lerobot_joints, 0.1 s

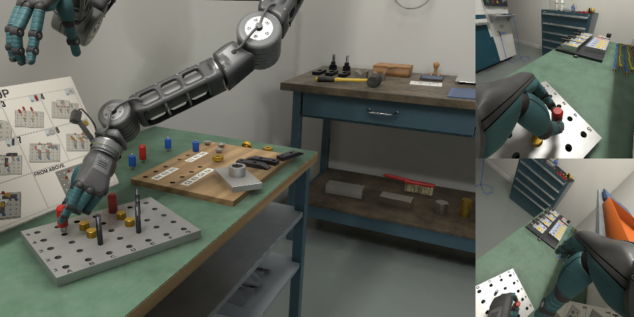R joints 47 7 -38 89 12 -93 37, 634 -48 370, 0 0 -100, 100 0 0, 96, tips 15 -12 123, 21 106 124, 4 106 125, -13 107 122. L joints 42 -4 -76 43 -11 -48 136, 634 -65 63, 37 -45 -81, -76 -65 1, 6, tips 15 -31 124, 16 -61 125, 7 -45 63, -11 -43 56. Torso joints 553. Base. Camera 1303 565 471, -88 -35 -32, -38 93 1
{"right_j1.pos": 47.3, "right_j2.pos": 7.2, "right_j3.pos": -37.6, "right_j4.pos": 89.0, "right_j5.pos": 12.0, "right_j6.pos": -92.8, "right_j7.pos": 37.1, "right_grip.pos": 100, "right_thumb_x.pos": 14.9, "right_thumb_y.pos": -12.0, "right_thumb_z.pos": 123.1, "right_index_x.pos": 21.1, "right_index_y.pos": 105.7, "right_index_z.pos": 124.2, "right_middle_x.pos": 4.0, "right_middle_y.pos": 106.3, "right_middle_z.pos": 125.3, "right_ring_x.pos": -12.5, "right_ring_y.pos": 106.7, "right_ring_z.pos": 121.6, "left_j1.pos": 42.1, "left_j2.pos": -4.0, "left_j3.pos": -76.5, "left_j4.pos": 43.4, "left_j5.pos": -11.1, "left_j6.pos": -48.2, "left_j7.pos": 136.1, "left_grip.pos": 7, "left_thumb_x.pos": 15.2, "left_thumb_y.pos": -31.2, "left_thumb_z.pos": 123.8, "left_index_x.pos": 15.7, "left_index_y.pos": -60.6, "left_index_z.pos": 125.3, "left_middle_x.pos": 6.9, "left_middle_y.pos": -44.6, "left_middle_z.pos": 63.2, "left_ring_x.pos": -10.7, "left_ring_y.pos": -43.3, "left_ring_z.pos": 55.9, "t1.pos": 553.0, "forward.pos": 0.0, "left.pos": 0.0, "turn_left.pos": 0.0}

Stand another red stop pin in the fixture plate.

{"right_j1.pos": 47.3, "right_j2.pos": 7.3, "right_j3.pos": -37.6, "right_j4.pos": 89.0, "right_j5.pos": 12.0, "right_j6.pos": -92.8, "right_j7.pos": 37.1, "right_grip.pos": 100, "right_thumb_x.pos": 14.9, "right_thumb_y.pos": -12.0, "right_thumb_z.pos": 123.1, "right_index_x.pos": 21.1, "right_index_y.pos": 105.6, "right_index_z.pos": 124.3, "right_middle_x.pos": 3.9, "right_middle_y.pos": 106.3, "right_middle_z.pos": 125.3, "right_ring_x.pos": -12.6, "right_ring_y.pos": 106.7, "right_ring_z.pos": 121.6, "left_j1.pos": 42.0, "left_j2.pos": -4.9, "left_j3.pos": -76.7, "left_j4.pos": 42.1, "left_j5.pos": -12.2, "left_j6.pos": -48.4, "left_j7.pos": 137.1, "left_grip.pos": 0, "left_thumb_x.pos": 16.9, "left_thumb_y.pos": -44.2, "left_thumb_z.pos": 119.8, "left_index_x.pos": 17.6, "left_index_y.pos": -46.5, "left_index_z.pos": 120.1, "left_middle_x.pos": 6.8, "left_middle_y.pos": -44.1, "left_middle_z.pos": 63.4, "left_ring_x.pos": -10.8, "left_ring_y.pos": -43.4, "left_ring_z.pos": 55.9, "t1.pos": 553.0, "forward.pos": 0.0, "left.pos": 0.0, "turn_left.pos": 0.0}
